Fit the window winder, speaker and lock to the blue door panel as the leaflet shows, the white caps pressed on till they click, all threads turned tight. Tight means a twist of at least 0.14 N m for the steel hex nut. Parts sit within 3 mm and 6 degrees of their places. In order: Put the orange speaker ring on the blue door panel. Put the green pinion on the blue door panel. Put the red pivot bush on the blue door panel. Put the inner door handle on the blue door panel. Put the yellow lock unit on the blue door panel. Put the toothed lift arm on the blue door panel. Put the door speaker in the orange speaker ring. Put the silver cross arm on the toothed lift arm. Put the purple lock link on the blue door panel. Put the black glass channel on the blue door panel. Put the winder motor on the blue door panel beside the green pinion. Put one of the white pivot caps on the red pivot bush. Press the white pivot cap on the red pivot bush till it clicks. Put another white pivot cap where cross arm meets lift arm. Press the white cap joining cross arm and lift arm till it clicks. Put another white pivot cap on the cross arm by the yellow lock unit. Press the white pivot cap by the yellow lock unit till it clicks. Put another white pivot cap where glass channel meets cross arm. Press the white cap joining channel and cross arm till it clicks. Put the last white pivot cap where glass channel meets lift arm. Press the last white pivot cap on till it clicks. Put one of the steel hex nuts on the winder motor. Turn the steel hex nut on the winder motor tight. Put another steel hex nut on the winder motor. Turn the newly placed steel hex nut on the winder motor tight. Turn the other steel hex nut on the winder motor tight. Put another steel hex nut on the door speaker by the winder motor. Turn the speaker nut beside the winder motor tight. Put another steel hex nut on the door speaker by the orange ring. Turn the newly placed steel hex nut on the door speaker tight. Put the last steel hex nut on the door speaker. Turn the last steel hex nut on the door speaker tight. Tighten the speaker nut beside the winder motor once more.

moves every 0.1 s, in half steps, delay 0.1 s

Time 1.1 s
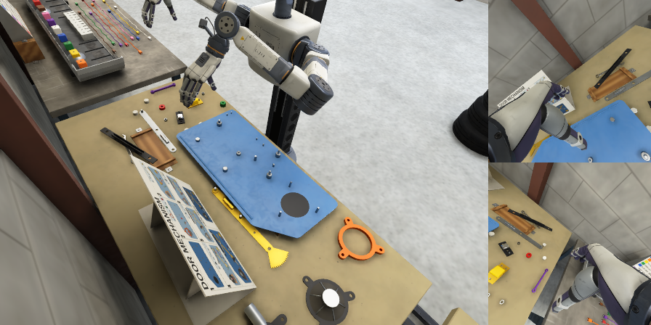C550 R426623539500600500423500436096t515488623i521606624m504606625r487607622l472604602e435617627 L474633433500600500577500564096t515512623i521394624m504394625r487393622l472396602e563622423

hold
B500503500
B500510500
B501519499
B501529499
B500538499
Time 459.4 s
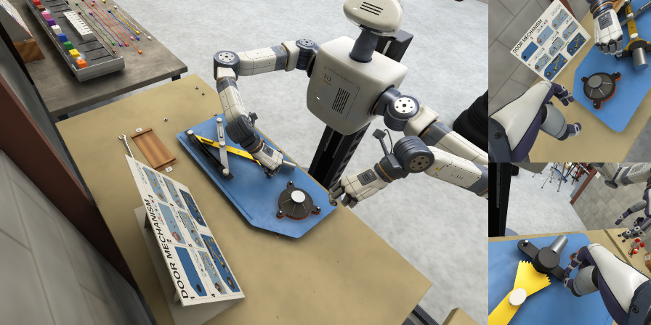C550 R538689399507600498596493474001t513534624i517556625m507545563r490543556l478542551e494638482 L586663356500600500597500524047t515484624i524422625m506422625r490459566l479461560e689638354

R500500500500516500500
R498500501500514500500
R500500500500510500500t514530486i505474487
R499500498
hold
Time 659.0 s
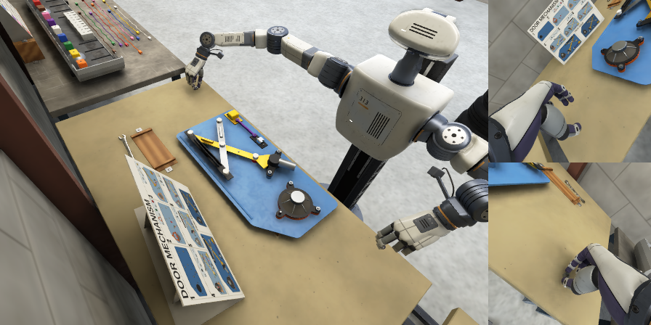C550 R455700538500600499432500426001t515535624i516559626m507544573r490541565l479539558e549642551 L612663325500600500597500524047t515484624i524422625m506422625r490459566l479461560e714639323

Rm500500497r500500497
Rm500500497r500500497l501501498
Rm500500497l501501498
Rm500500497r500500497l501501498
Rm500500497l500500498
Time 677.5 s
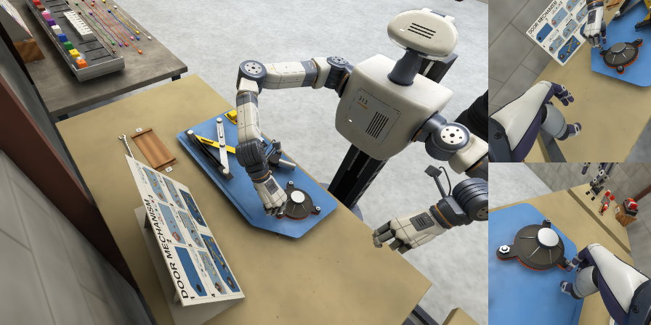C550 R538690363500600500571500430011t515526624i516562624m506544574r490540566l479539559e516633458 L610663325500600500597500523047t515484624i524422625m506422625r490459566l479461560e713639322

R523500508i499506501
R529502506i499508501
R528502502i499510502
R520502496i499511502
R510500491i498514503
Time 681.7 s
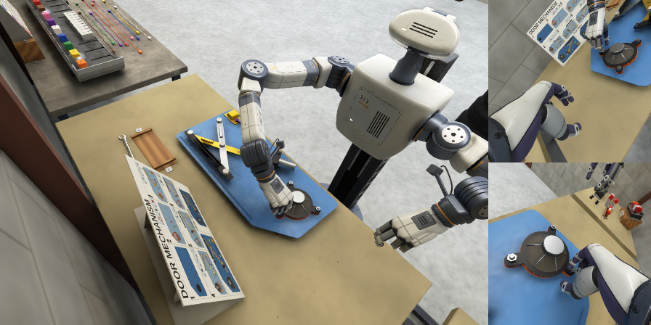C550 R542690364502600502574500433016t515526624i516570626m506544574r490540566l479539559e517633457 L611663326499600500597501523047t515484624i524422625m506422625r490459566l479461560e713639322

R463502482i493496498
R468504483
R473504485i493494498
R478502488i493493498
R483502491i493492498
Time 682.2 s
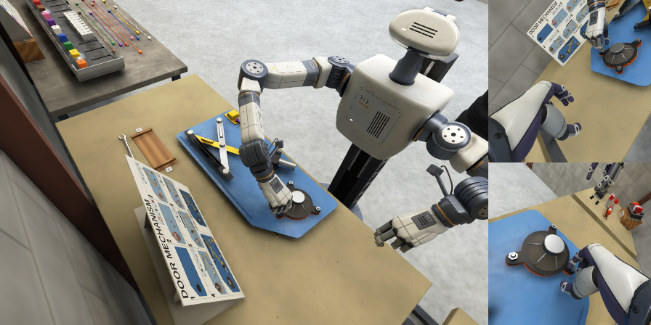C550 R542690365502600502574500433016t515526624i516571626m506544574r490540566l479539559e517633458 L611663326499600500597501523047t515484624i524422625m506422625r490459566l479461560e713639322

R489502491
R493502492i495492498
R498502494
R499502496i495494498
R501502496
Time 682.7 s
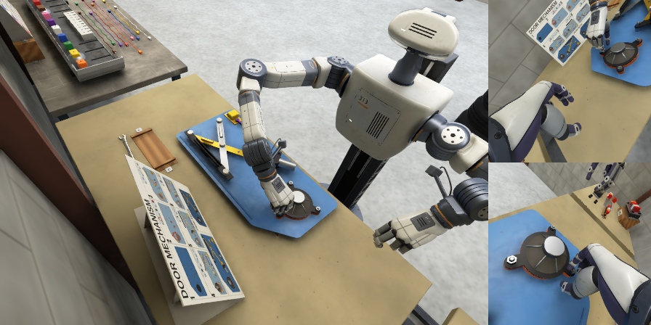C550 R543690364500600500572500431014t515526624i515566625m506544574r490540566l479539559e516632459 L610663325500600500597500523047t515484624i524422625m506422625r490459566l479461560e713639322

R501500496
R500500494
R496500493i495498499
R489500493
R483500491i494501500
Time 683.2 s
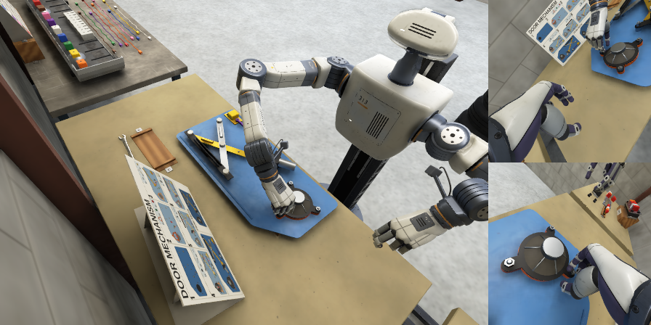C550 R544690364500600501572500430012t515526624i515563625m506544574r490540566l479539559e517632458 L610663325500600500597500523047t515484624i524422625m506422625r490459566l479461560e713639322

R478500488
R471500486i494502500
R464500484i494503499
R459502483
R455502482i494502499
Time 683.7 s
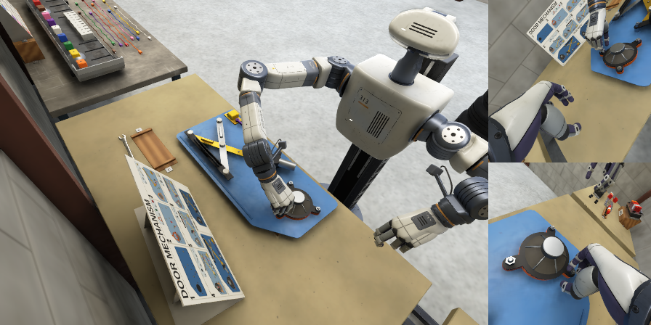C550 R543690364501600502573500432013t515526624i515566625m506544574r490540566l479539559e517633457 L611663326499600500597501523047t515484624i524422625m506422625r490459566l479461560e713639322

R455500482
R457502482i493500499
R461502481i493498499
R466502483
R470502484i493495499e498486509
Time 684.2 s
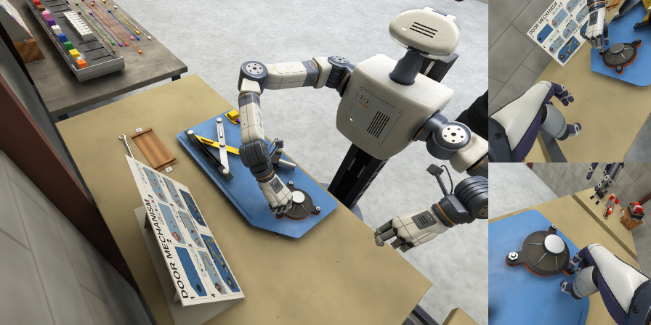C550 R542690365502600502575500433016t515526624i516571626m506544574r490540566l479539559e517634457 L611663326499600500597501523047t515484624i524422625m506422625r490459566l479461560e713639322

R477502486
R484502488i493494498
R489502491i493494498
R493502492i494494498
R498502494i495494498
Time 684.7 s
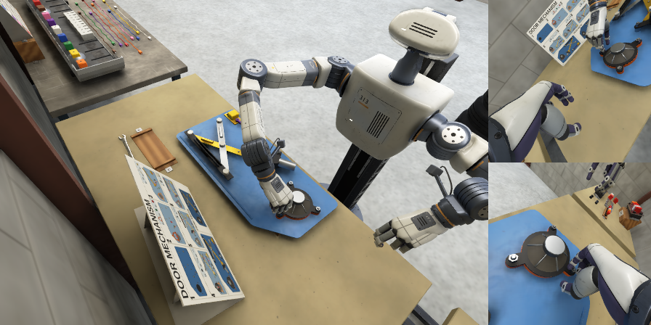C550 R543690365501600501573500432015t515526624i514568625m506544574r490540566l479539559e516632459 L610663326500600500597500523047t515484624i524422625m506422625r490459566l479461560e713639322

R501502496
R503502495
hold
R500500494i494498499
R496500493i494499499
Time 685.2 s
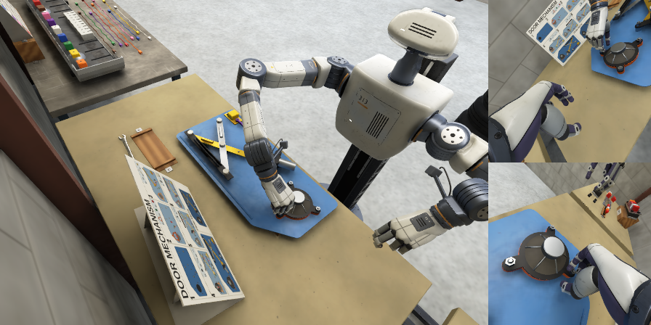C550 R543690364500600500572500430013t515526624i515564625m506544574r490540566l479539559e516632459 L610663325500600500597500523047t515484624i524422625m506422625r490459566l479461560e713639322

R491500492i494500500
R484500490i494502500
R478500488i494503500
R478498482
R484494474498502501500i493504500
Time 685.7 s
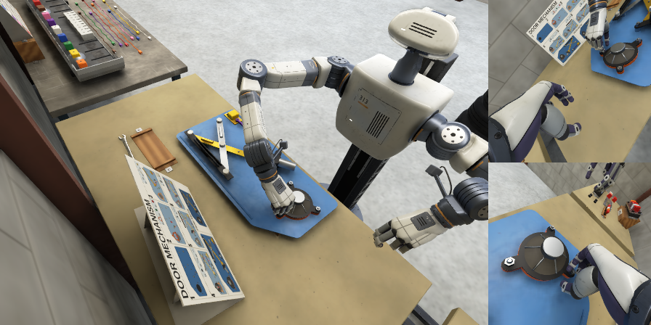C550 R543690364501600501573500431013t515526624i515564625m506544574r490540566l479539559e517633457 L611663326499600500597501523047t515484624i524422625m506422625r490459566l479461560e713639322

R493488469493484496500i493505500
R500480466487458491500e514520456
R501478470489432491500i492510500e525524438
R506490486496418493500i496504499e535522416
R506494498499438496500i500499499e532514434
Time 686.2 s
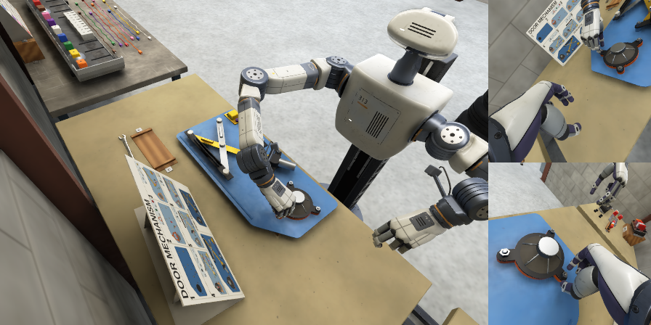C550 R544687358506600498594493465016t515526624i514570626m506544574r490540566l479539559e521637445 L610664325500600500597500523047t515484624i524422625m506422625r490459566l479461560e713639322

R502496501500470500500i501497500
R501500502500492500500
hold
R500500500500500500500
R500500500501498502500
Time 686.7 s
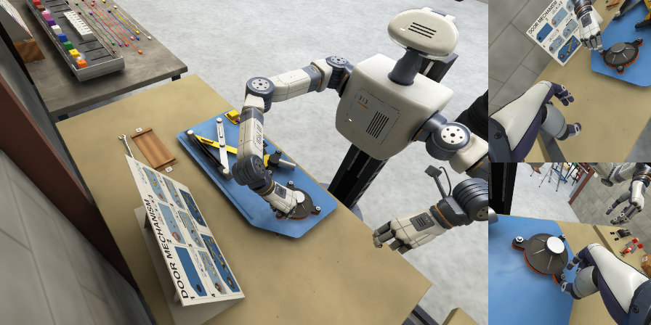C550 R544687359507600499597492479015t515526624i515568626m506544574r490540566l479539559e524638441 L610663325500600500597500523047t515484624i524422625m506422625r490459566l479461560e713638322

R500502500501492502500
R500504500500486500500
R500508500500486500500
R500512500500488500500
R500516500
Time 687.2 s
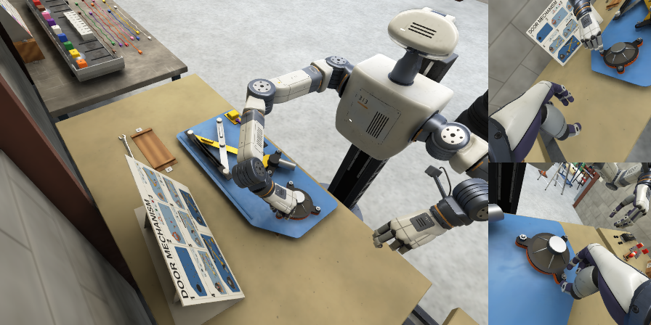C550 R544688359507600499599493487015t515526624i515568626m506544574r490540566l479539559e525639438 L610663325500600500597500523047t515484624i524422625m506422625r490459566l479461560e713638322

R500516500
hold
hold
hold
Rt500503500i500495500
Rt500505500i500494500
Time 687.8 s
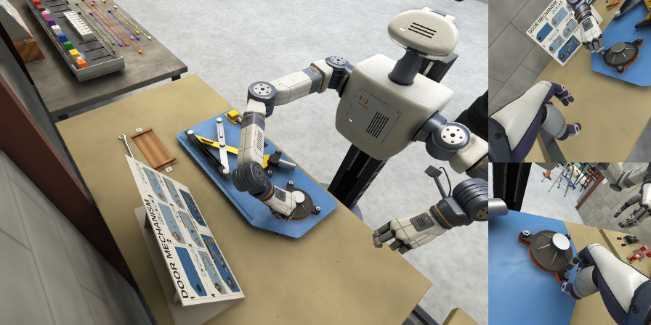C550 R544690359507600499599493488015t515526624i515568626m506544574r490540566l479539559e526640438 L610663325500600500597500523047t515484624i524422625m506422625r490459566l479461560e713638322

Ri500494500
Rt500504500i501493500
Rt500504500i501493500
Rt500504500i501493500
Rt500504500i500498499
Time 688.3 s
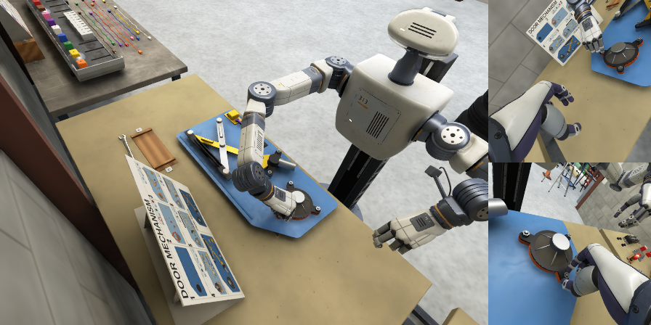C550 R544690359507600499599493488004t515532625i516558627m506544574r490540566l479539559e526640438 L610663325500600500597500523047t515484624i524422625m506422625r490459566l479461560e713638322

Rt501509497i502489496m500500499l500500499
Rt502520492i504478490m500500497r500500497l500500497
Rt503530487i506468484
Rm500500497r500500497
Rm500500497r500500497l501501498
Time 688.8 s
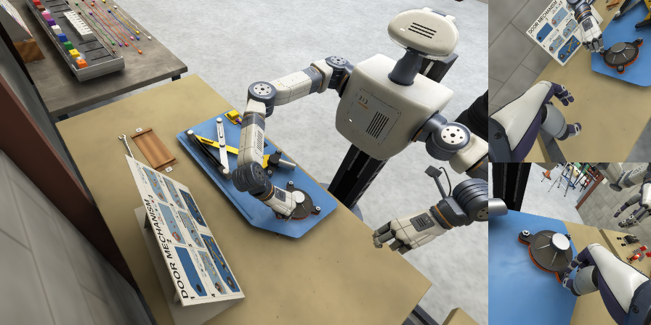C550 R544690359507600499599493488001t516535624i516557626m506544571r490540563l478539557e526640438 L610663325500600500597500523047t515484624i524422625m506422625r490459566l479461560e713638322

Rt502529487m500500497l501501498
Rm500500497r500500497l501501498
Rm500500497r500501497l500500498
hold
R500500500500504500500i506469484m500500497r500501497l500500498
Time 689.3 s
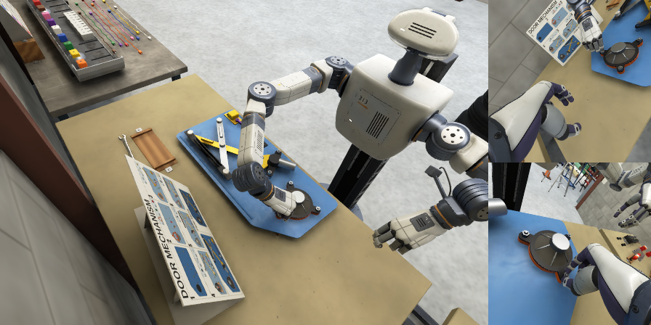C550 R544690359507600499599493488001t516535624i516557626m506544567r490541559l479540554e526640438 L610663325500600500597500523047t515484624i524422625m506422625r490459566l479461560e713638322

R500500500500518500500
R500500500500532500500
R498500501500538500500m500501498r500501499l500501499e477490540
R498500501500538500500
R498500501500538500500
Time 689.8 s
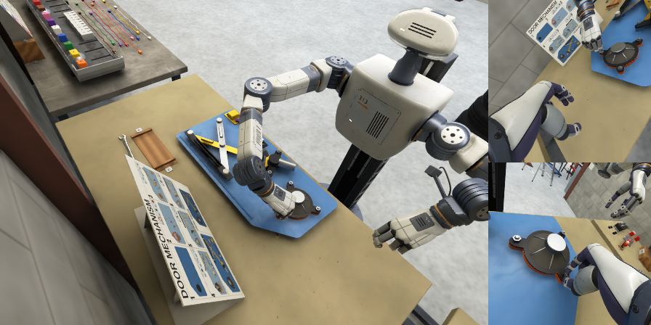C550 R544690359506600498592493462001t513535624i516556626m506545563r490542557l478541552e522639445 L610663325500600500597500523047t515484624i524422625m506422625r490459566l479461560e713639322

R499500498498534501500t506528487m500500499r500501499
R498500499498520501500
hold
hold
R498500499500506500500t509529487l500500499
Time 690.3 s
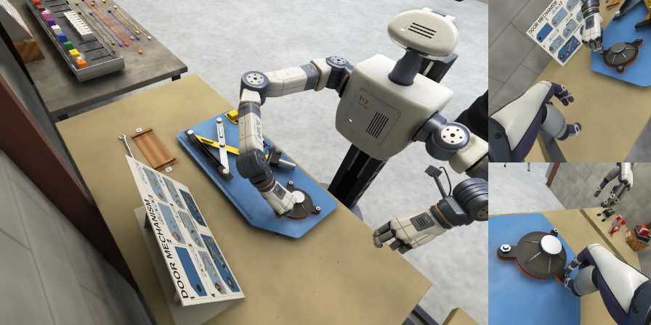C550 R545690359506600497587493451000t511535624i517555626m506545563r490543556l478542551e519638450 L610663325500600500597500523047t515484624i524422625m506422625r490459566l479461560e713639322

R498500499500510500500
R498500499500512500500
R498500499500512500500
Rt510529487i505471485
hold
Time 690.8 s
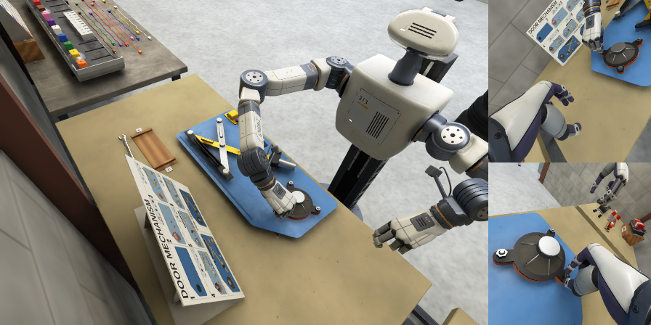C550 R545690359506600496583493444000t511535623i517555625m506545563r490543556l478542551e518638452 L610663325500600500597500523047t515484624i524422625m506422625r490459566l479461560e713639322

Rt511529487
hold
Rt512529487
hold
R498500499501504502500
R498500499501508502500t512530486i505472485
R498500499500512500500
R498500499498512501500
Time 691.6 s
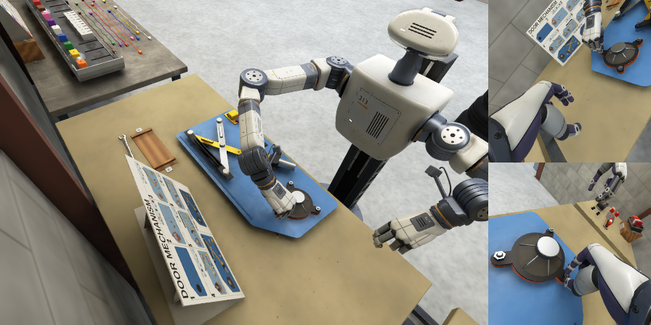C550 R545690359506600496580493440000t512535624i517555625m506545563r490543556l478542551e518637453 L610663325500600500597500523047t515484624i524422625m506422625r490459566l479461560e713639322

R498500499498510501500t513530486
hold
hold
R498500499500514500500e497482511
R498500499500524500500t514530486i505472486
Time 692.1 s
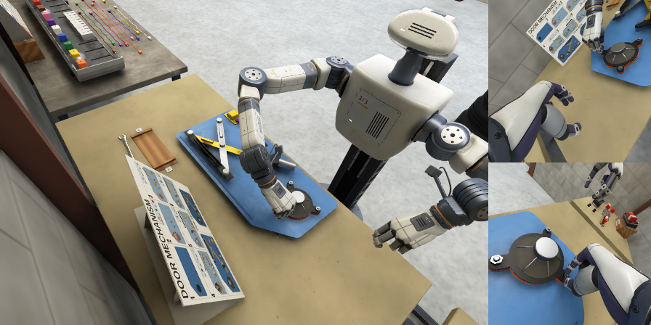C550 R545690359505600495576493435001t512535624i517555625m506545563r490543556l478542551e517636455 L610663325500600500597500523047t515484624i524422625m506422625r490459566l479461560e713639322

R498500499500522500500
hold
R498500499
Rt515530486
hold
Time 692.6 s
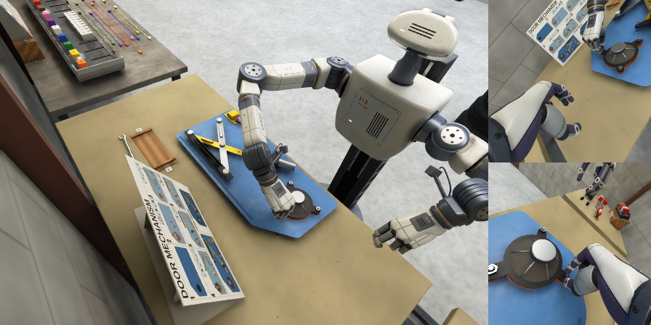C550 R544690359505600495570493428001t513535624i517556626m506545563r490543556l478542551e517634457 L610663325500600500597500523047t515484624i524422625m506422625r490459566l479461560e713639322

R498500501501508502500
R498500501500520500500
R498500501500524500500
hold
hold
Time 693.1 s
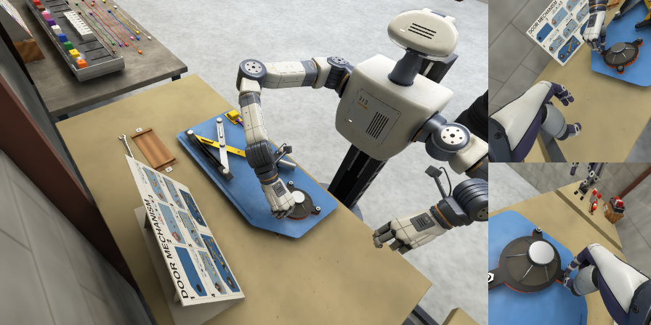C550 R544690359504600494561493421001t514534624i517556626m506545563r490543556l478542551e516632459 L610663325500600500597500523047t515484624i524422625m506422625r490459566l479461560e713639322

hold
R500500500500510500500
R500500500500520500500
R498500501500524500500
R498500501500522500500
R498500501500516500500
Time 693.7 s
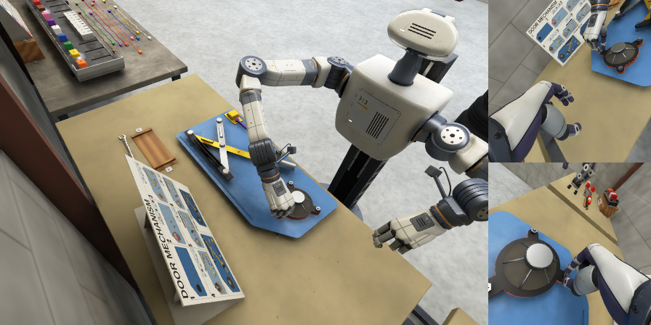C550 R544690359503600494551493415001t514534624i517556626m506545563r490543556l478542551e516628460 L610663325500600500597500523047t515484624i524422625m506422625r490459566l479461560e713639322

hold
hold
Rt514531485i505472486
hold
R500500500500508500500
R500500500501524502500
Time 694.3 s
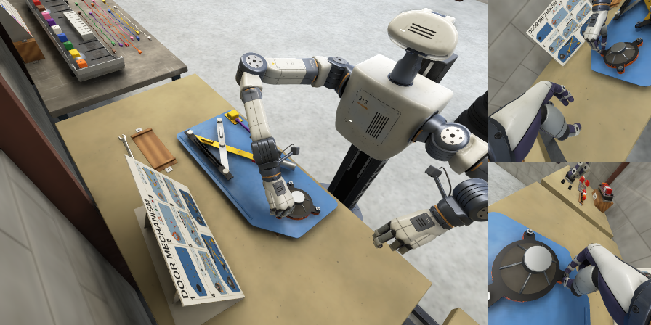C550 R544690358503600494546493412001t514534624i517556626m506545563r490543556l478542551e516627461 L610663325500600500597500523047t515484624i524422625m506422625r490459566l479461560e713639322

R500500500500528500500e508454498
hold
R501500502500506500500
hold
R514500504t509528487i506475487
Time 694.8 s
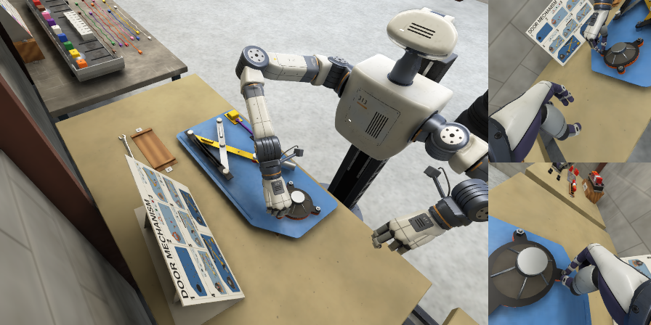C550 R542690358502600493534493406000t520537623i516554625m506545563r490543556l478542551e517621461 L609664325500600500597500523047t515484624i524422625m506422625r490459566l479461560e713639322

Rt507521491i504480491
Rt502507498i501493498
Rt500499500i500501500
Rt500497500i499503500
Rt501496499i499504499
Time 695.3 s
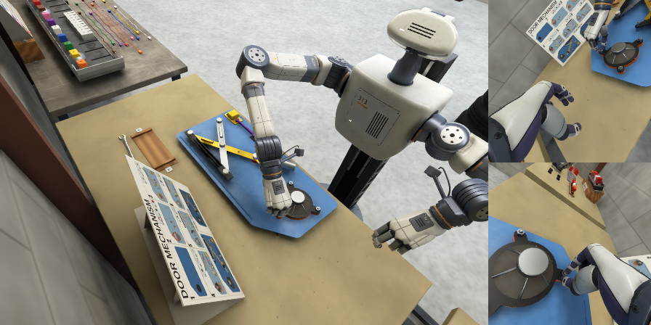C550 R543690359502600493534493406004t518533624i516559626m506545563r490543556l478542551e517621461 L610663325500600500597500523047t515484624i524422625m506422625r490459566l479461560e713639322

Rt500490500i499511499m500499505r500500503l501499503
Rt498490500i499511499m500499504r500499504l500499503
Rt497493501m500499508r500498507l501498506
Rt498500500i500502500m500500504r500499504l500499503
Ri500498500m500501504r499500504
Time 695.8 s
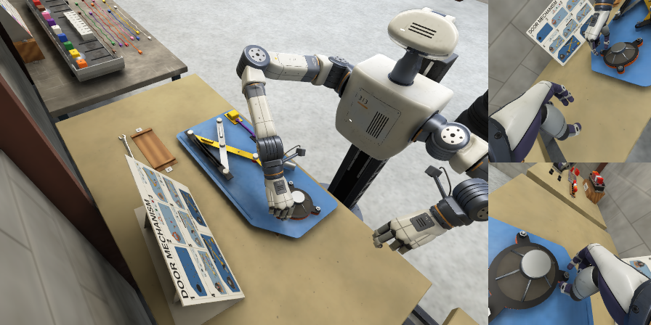C550 R544690359502600493535493407017t516525624i515570625m507544570r490541562l478539556e517621461 L610663325500600500597500523047t515484624i524422625m506422625r490459566l479461560e713639322

R500496500t499503500m500500502r500500502l500500502
R500482500m500500502r500500502l500500503
R500464500m500500502r500500502l501500502
R500444500m500500502r500500502l501500502
R500436500r500499501
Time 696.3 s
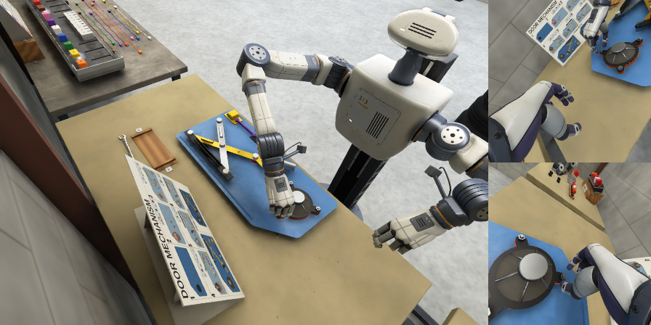C550 R544684359502600493535493407014t515527624i515568625m507544573r490541565l479539559e517619462 L610663325500600500597500523047t515484624i524422625m506422625r490459566l479461560e713639322

R500442500m499500502r500499501
R500458500e505478503
R500478500
hold
hold
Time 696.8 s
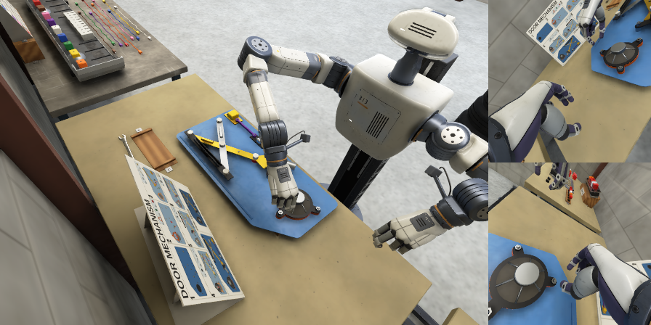C550 R544675359502600493535493407014t515526624i515568625m506544574r490540566l479539559e518614463 L610663325500600500597500523047t515484624i524422625m506422625r490459566l479461560e713638322

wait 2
B500501499
B500507491
B500518477
R501500498 B500532461
B499543447
B496551437
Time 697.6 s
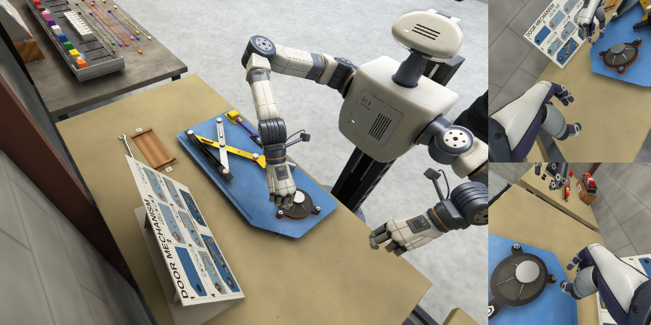C550 R542675361501600493525493403014t515526624i515568625m506544574r490540566l479539559e528615467 L604663321500600500599500512047t515484624i524422625m506422625r490459566l479461560e706639306

B494556431
B491557430
B488554433
B488547440
B488537452
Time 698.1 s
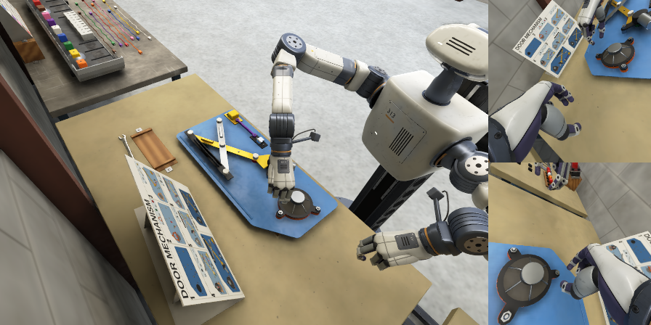C550 R545675367499600493500493400014t515526624i515568625m506544574r490540566l479539559e557615474 L595663313500600501599500488047t515484624i524422625m506422625r490459566l479461560e690639275

B490524467
B495512483
hold
hold
hold
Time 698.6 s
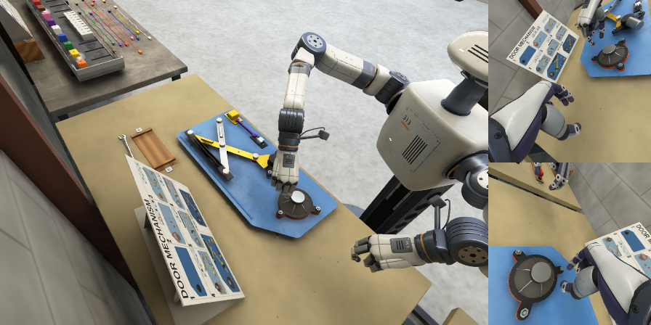C550 R546675370499600493494493400014t515526624i515568625m506544574r490540566l479539559e565614476 L593663313500600500598500481047t515484624i524422625m506422625r490459566l479461560e686638268

hold
hold
hold
hold
hold
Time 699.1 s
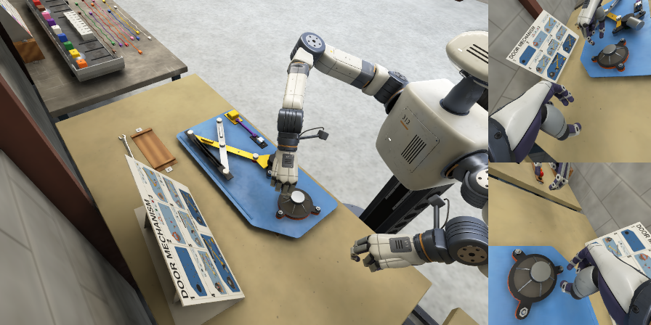C550 R546675370499600493494493400014t515526624i515568625m506544574r490540566l479539559e565614476 L593663313500600500598500481047t515484624i524422625m506422625r490459566l479461560e686638268

hold
R501500502500502500500
R504500505500510500500
R506500513500522500500
R510498520500538500500
R514498527500550500500
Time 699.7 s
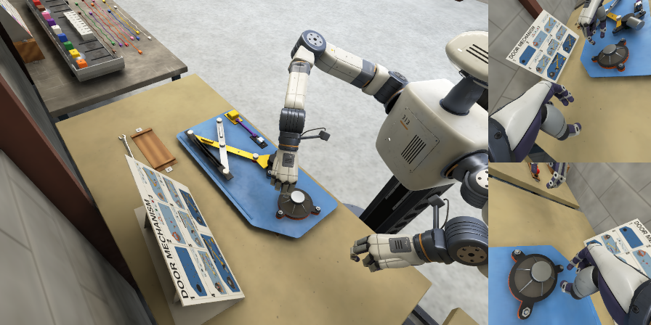C550 R547675372498600494480493402014t515526624i515568625m506544574r490540566l479539559e567608477 L593663313500600500598500481047t515484624i524422625m506422625r490459566l479461560e686638268

R517498528500556500500
R519500530500558500500e530438497
R518500530500560500500e520466502
R516500533498564501500e511482503
R515498535498568501500e510480493
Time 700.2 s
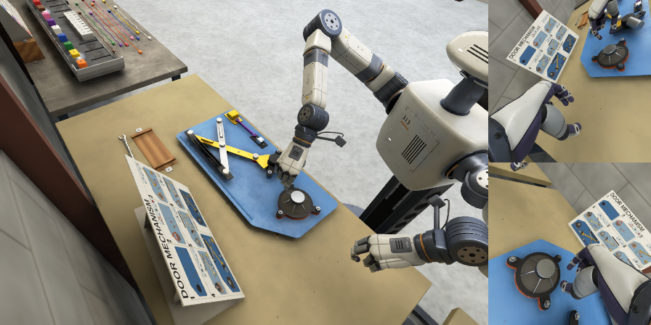C550 R551675379496600495441493420014t515526624i515568625m506544574r490540566l479539559e574595477 L593663313500600501598500481047t515484624i524422625m506422625r490459566l479461560e686639268

R519498534498568501500e507480483
R518498532500566500500e506480473
R518500530500562500500e507480467
R514508525501550498500e505486467
R510518518501536498500
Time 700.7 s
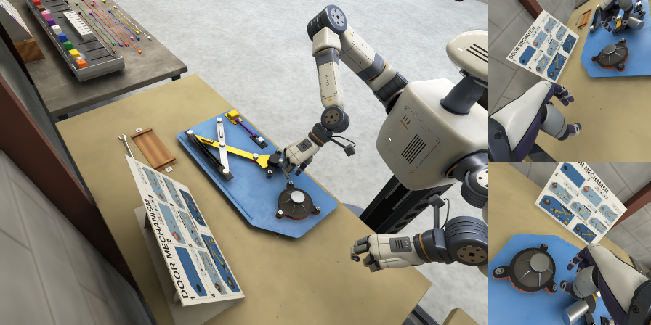C550 R555675388493600497406492466014t515526624i515568625m506544574r490540566l479539559e575590472 L593663313500600500598500481047t515484624i524422625m506422625r490459566l479461560e686638268

R505530511502520499500
R504542505500510500500
R501544502500504500500
R500544500
R500530500
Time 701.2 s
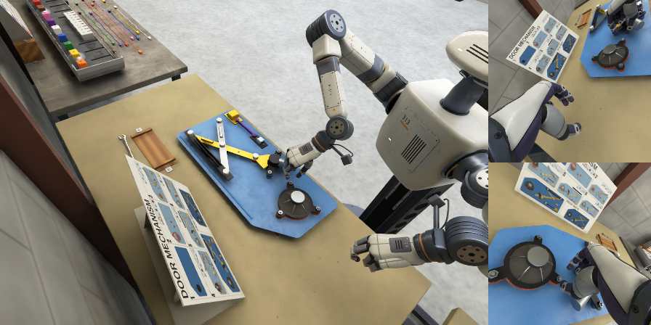C550 R556683389493600498403493475014t515526624i515568625m506544574r490540566l479539559e572595467 L593663313500600500598500481047t515484624i524422625m506422625r490459566l479461560e686638268

hold
R500504500
hold
hold
hold
R500508500e500498494
